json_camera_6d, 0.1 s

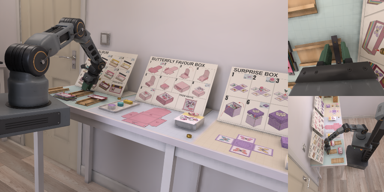R -369 -55 1474, -48 78 39, 44 -18 88, 29. Camera 356, 9 -97 -23
{"arm": {"position": [-0.369, -0.055, 1.474], "rotation": [-0.761, -0.594, 0.261, 0.439, -0.176, 0.881], "gripper": 0.029}}

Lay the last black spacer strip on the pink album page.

{"arm": {"position": [-0.369, -0.055, 1.474], "rotation": [-0.761, -0.594, 0.261, 0.440, -0.176, 0.881], "gripper": 0.000}}
